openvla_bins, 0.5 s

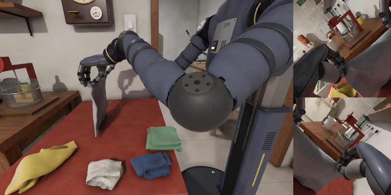R -220 -121 696, -35 91 24, -91 -26 -34, 0, tips 18 44 122, 22 59 126, 4 55 124, -13 52 122, -28 53 109. L -216 -56 523, -35 85 40, 92 40 -5, 2, tips 17 -43 122, 22 -60 126, 4 -59 125, -13 -53 122, -28 -55 110. Base. Camera 1161, -3 -94 -35

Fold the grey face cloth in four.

155 155 141 128 129 127 0 128 128 128 128 128 128 128 128 128 128 128 128 128 128 128 155 155 141 128 129 126 0 128 128 128 128 128 128 128 128 128 128 128 128 128 128 128 128 128 128
